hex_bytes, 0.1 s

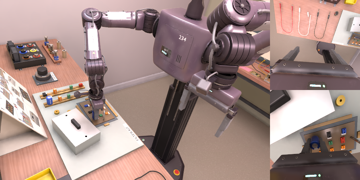R -101 740 755, 0 100 0, -40 0 91, 28. L 233 361 397, 0 100 0, -66 0 75, 110. Base. Camera 789, 8 59 80, 99 -14 0

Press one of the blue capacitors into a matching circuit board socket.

7FA80B82280580A804FFA7FA7FE7FE800800800000800800800
